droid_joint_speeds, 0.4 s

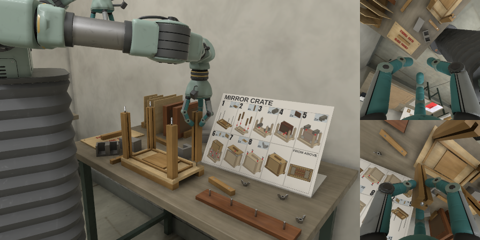R joints 83 17 -91 68 -124 100 90, 596 -92 1001, -1 4 -100, -34 94 4, 22, tips 0 -17 144, 18 10 145, -18 10 145. L joints 129 59 -96 113 -111 136 -83, 378 307 1301, 0 0 -100, 0 -100 0, 34, tips 0 25 147, 22 -13 147, -22 -12 147. Torso joints 487. Base. Camera 132 -901 1261, 42 87 -26, 90 -44 -1

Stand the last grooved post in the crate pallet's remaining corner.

[-0.06, -0.01, 0.00, -0.03, -0.02, -0.06, 0.01, 0.95, 0.000, 0.000, 0.000, 0.000, 0.000, 0.000, 0.000, 0.000, 0.000, 0.00, 0.00, 0.00, 0.00, 0.00, 0.00, 0.00, 0.76, 0.000, 0.000, 0.000, 0.000, 0.000, 0.000, 0.000, 0.000, 0.000, 0.000, 0.000, 0.000, 0.000]
